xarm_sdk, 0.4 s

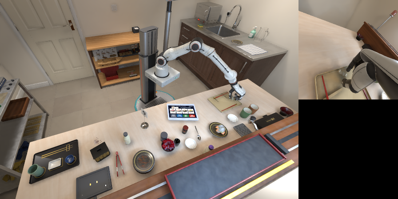R 763 339 28, -1 -1 -100, 91 42 -1, 16, tips 21 40 176, 22 93 178, 8 62 106, -16 57 93, -31 55 84. Base. Camera 922 -929 985, -53 46 -72, 65 76 0
arm.set_servo_cartesian([763.3, 339.4, 28.3, -179.3, 0.2, 114.7])
arm.set_gripper_position(100)
arm.move_thumb(21.4, 39.8, 176.2)
arm.move_index(21.7, 92.6, 177.7)
arm.move_middle(8.5, 61.6, 106.1)
arm.move_ring(-16.1, 56.8, 93.5)
arm.move_little(-30.8, 55.4, 84.3)
base.move(0.0, 0.0, 0.0)

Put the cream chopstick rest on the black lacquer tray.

arm.set_servo_cartesian([763.4, 339.4, 28.4, -179.3, 0.2, 114.6])
arm.set_gripper_position(49)
arm.move_thumb(21.5, 45.8, 176.2)
arm.move_index(23.7, 86.8, 177.8)
arm.move_middle(8.2, 61.5, 105.9)
arm.move_ring(-16.4, 57.2, 94.0)
arm.move_little(-29.6, 55.4, 84.9)
base.move(0.0, -0.1, 0.0)
